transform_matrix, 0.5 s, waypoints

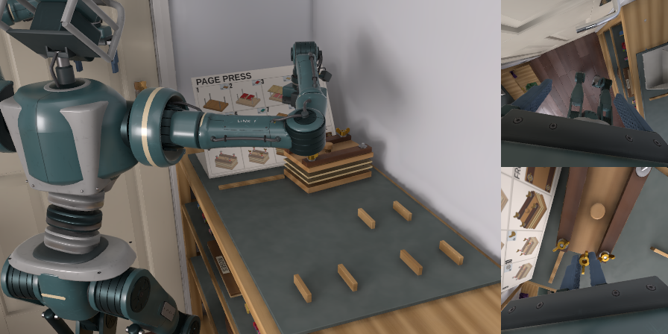R 359 -480 169, 0 1 -100, -32 -95 -1, 16. L 389 150 310, 0 0 -100, 0 -100 0, 110. Base. Camera -982 -743 708, 86 27 -43, 28 -96 -4
right matrix: 0.949 -0.315 -0.001 0.359 -0.315 -0.949 0.007 -0.480 -0.003 -0.007 -1.000 0.169; gripper: 0.016
left matrix: 1.000 0.000 0.001 0.389 0.000 -1.000 -0.001 0.150 0.001 0.001 -1.000 0.310; gripper: 0.110
base: 0.000 0.000 0.000

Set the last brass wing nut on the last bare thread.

right matrix: 0.647 -0.763 0.003 0.414 -0.763 -0.647 -0.005 -0.608 0.006 0.001 -1.000 0.165; gripper: 0.011
